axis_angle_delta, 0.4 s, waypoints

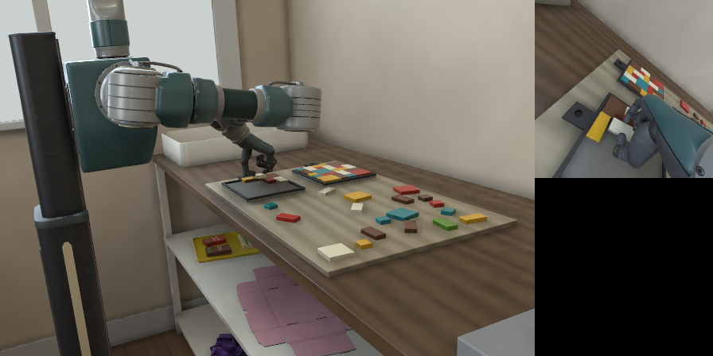R 436 187 41, 0 5 -100, 100 0 0, 11, tips 18 29 107, 18 64 108, 7 45 63, -10 43 56, -22 41 51. Base. Camera -97 -1101 400, 38 89 -25, 91 -41 -7

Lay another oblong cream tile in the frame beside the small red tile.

position: 0.0 0.0 -0.4; rotation: 1.00 0.02 -0.08 6.5; gripper: 0.0; thumb: 0.0 0.9 -0.4; index: 0.2 -0.9 -0.4; middle: 0.0 0.0 0.0; ring: 0.0 0.0 0.0; little: 0.0 0.0 0.0
base: 0.0 0.0 0.0
